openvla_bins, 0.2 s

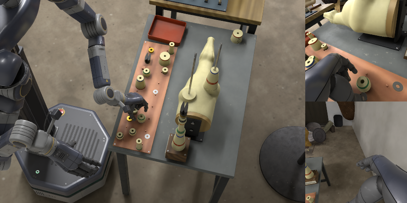R -221 174 1498, 33 10 94, 72 62 -32, 96, tips 15 -12 123, 21 106 124, 4 106 125, -13 107 122, -28 104 102. L -56 54 2016, 22 67 71, -75 58 -32, 33, tips 15 -14 125, 15 -79 126, 7 -44 74, -10 -41 66, -22 -39 59. Base. Camera 1847, 1 -47 -88

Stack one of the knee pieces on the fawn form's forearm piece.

128 128 128 128 128 128 255 128 128 128 128 128 128 128 128 128 128 128 128 128 128 128 131 137 137 128 128 128 72 128 126 128 128 131 128 128 128 128 128 128 128 128 128 128 128 128 128
